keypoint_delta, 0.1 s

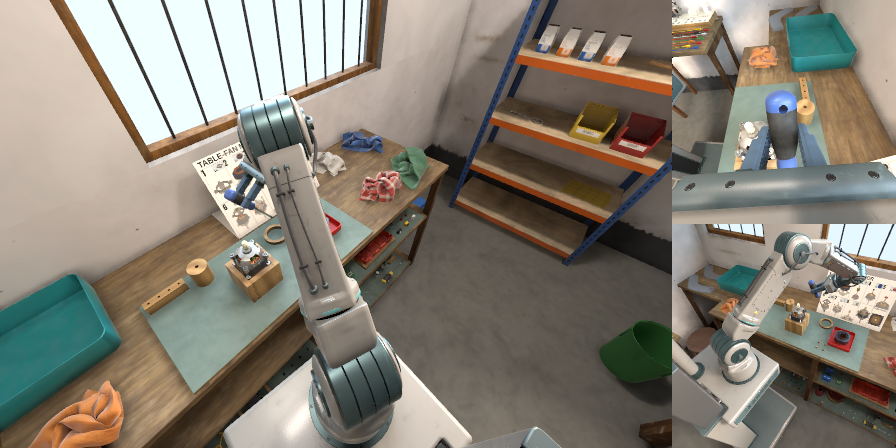R -261 508 565, -54 60 -59, -74 0 68, 33. Base. Camera 781, 0 73 68, 100 0 0

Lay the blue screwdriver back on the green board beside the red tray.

R523515490510527524525527510 B500500500
